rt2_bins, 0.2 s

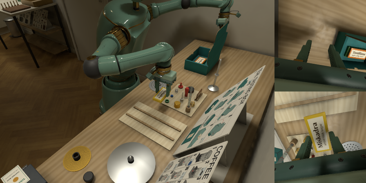R 461 -401 107, 1 -2 -100, -97 22 -2, 45. L 698 292 133, 12 -17 -98, -28 -95 14, 44. Base. Camera 625 -1056 666, -32 70 -63, 93 37 -6

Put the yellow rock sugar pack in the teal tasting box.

0 127 164 132 128 128 127 159 128 128 128 128 128 128 152 128 128 128
